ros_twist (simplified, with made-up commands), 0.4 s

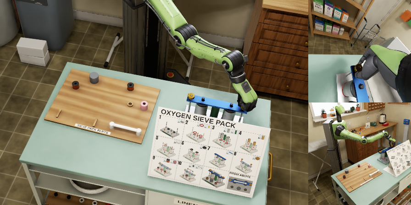R 756 -124 151, 0 0 -100, 100 7 0, 13, tips 12 27 125, 17 65 125, 7 44 70, -10 42 62. Base. Camera 1391 -1108 1500, -49 39 -78, 58 81 4

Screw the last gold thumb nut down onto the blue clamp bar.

twist: {linear: {x: 0.000, y: 0.000, z: 0.000}, angular: {x: 0.00, y: 0.00, z: 0.00}}
gripper: {position: 0.020}
thumb: {thumb_x: -0.009, thumb_y: -0.048, thumb_z: 0.010}
index: {index_x: -0.005, index_y: 0.043, index_z: 0.009}
middle: {middle_x: 0.000, middle_y: 0.000, middle_z: 0.000}
ring: {ring_x: 0.000, ring_y: 0.000, ring_z: 0.000}
cmd_vel: {linear: {x: 0.000, y: 0.000}, angular: {z: 0.000}}
